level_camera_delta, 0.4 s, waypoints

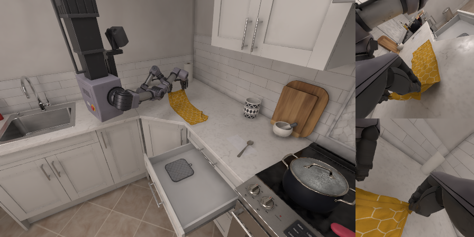R 35 634 1551, 8 99 15, -4 -15 99, 0, tips 14 39 125, 21 50 126, 5 52 125, -11 47 122, -28 48 109. L -105 636 1482, 25 97 -2, -69 20 70, 0, tips 14 -39 126, 20 -47 124, 5 -50 127, -11 -47 122, -28 -48 109. Base. Camera 1052, -1 53 85, 100 3 0

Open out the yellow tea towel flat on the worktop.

R493561514506507499501t503521492i499488495m500495497r500500500l499500500 L493559515501505521500t502483494i500504498m500507497r500500500l500499500 B500500500
